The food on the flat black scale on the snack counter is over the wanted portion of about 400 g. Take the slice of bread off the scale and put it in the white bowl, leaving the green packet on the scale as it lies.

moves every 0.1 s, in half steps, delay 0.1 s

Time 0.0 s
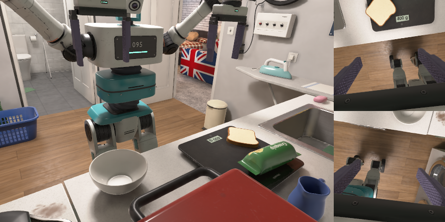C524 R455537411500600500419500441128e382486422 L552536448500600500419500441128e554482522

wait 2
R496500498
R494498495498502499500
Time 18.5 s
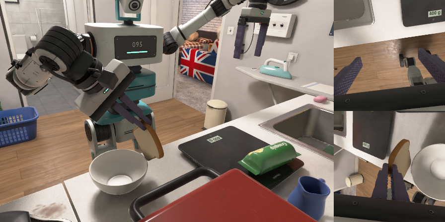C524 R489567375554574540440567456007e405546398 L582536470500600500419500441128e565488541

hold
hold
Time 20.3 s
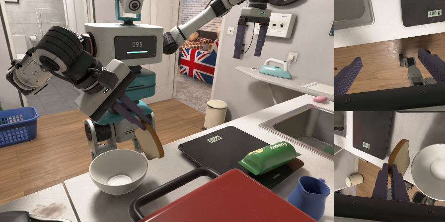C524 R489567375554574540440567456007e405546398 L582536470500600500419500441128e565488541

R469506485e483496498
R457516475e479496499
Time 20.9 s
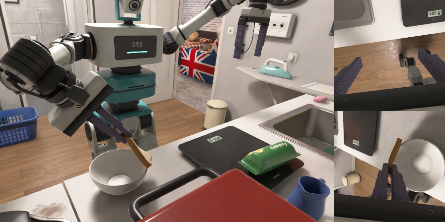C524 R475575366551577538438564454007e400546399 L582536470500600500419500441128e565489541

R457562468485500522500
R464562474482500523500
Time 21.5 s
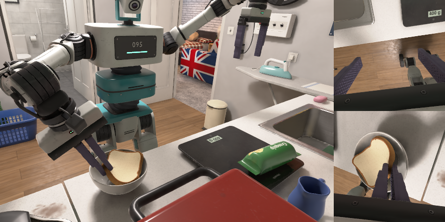C524 R466594359531592523426539445007e398549399 L582536470500600500419500441128e565489541

R500520500493500510500
R500510500
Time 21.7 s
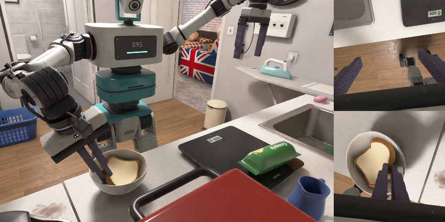C524 R466597359528594521425535444007e398550399 L582536470500600500419500441128e565489541

hold
hold
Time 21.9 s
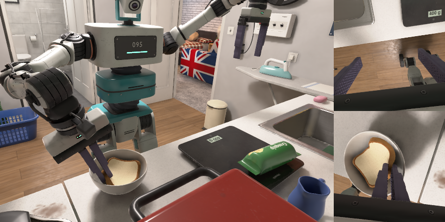C524 R466597359527594520424534444007e398550399 L582536470500600500419500441128e565489541

hold
R503498504500500500515
R505496504
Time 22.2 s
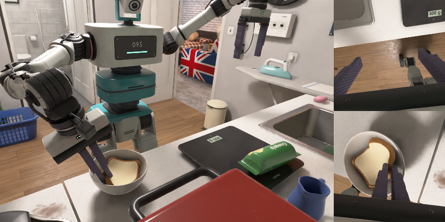C524 R466597359527594520425534444007e398550399 L582536470500600500419500441128e565489541

R500486500
R494472495
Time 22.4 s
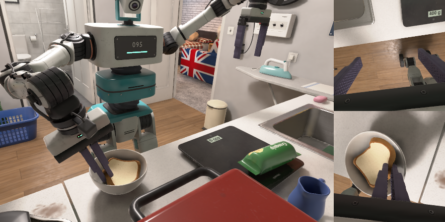C524 R467597359527594520425534444007e398549399 L582536470500600500419500441128e565489541

R487450489
R483428485500500500540
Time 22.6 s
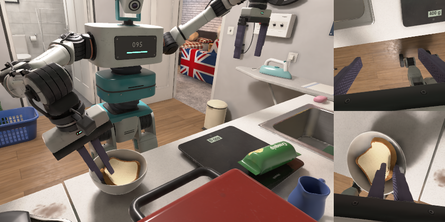C524 R466593358527594520424534444022e399547399 L582536470500600500419500441128e565489541

R484414488500500500540e510450494
R486408491500500500540
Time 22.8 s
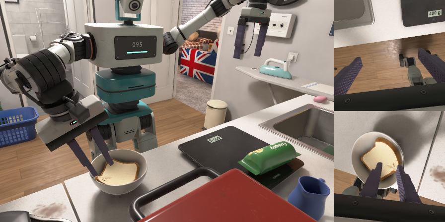C524 R464584357527594520425534444054e400542398 L582536470500600500419500441128e565489541

R490414493500500500540
R495426496500500500540
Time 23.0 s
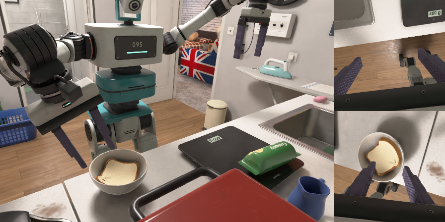C524 R462574356528594520425534444062e401537398 L582536470500600500419500441128e565489541

R498448499500500500540e509458500
R498470499500500500540
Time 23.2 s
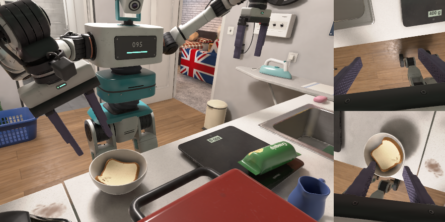C524 R462567356528594520425534444068e403532398 L582536470500600500419500441128e565489541

R498486499500500500540
R500496500500500500527
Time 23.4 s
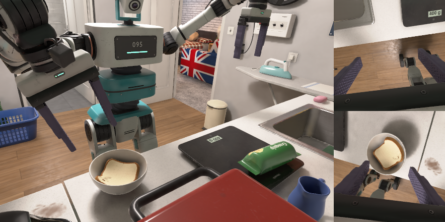C524 R462564356528594520425534444102e403531398 L582536470500600500419500441128e565488541

hold
hold
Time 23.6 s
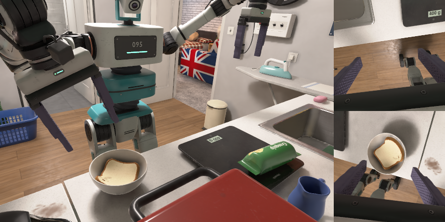C524 R462564355528594520424534444102e403531398 L582536470500600500419500441128e565489541

hold
hold
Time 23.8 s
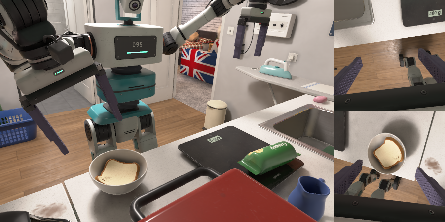C524 R462564356528594520424534444128e403531398 L582536470500600500419500441128e565489541

hold
hold
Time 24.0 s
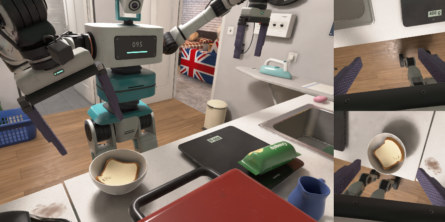C524 R462564356528594520424534444128e403531398 L582536470500600500419500441128e565489541

hold
hold
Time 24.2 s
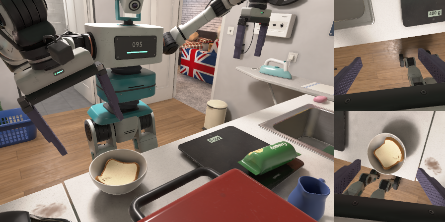C524 R462564356528594520424534444128e403531398 L582536470500600500419500441128e565489541

hold
hold
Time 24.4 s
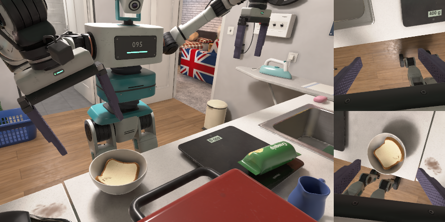C524 R462564356528594520424534444128e403531398 L582536470500600500419500441128e565489541

hold
hold
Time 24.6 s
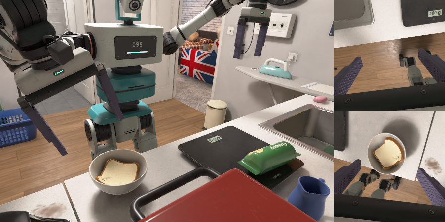C524 R462564356528594520424534444128e403531398 L582536470500600500419500441128e565489541

done
